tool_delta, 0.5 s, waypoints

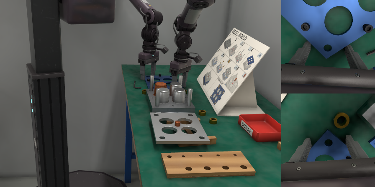R 192 474 1338, 0 100 -1, -62 -1 -78, 74. L 53 474 1486, -1 100 0, -62 0 -79, 73. Base. Camera 488, 1 36 93, 100 -4 0

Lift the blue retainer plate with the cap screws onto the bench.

R489499500501496499510 L510500498500504501510 B500500500
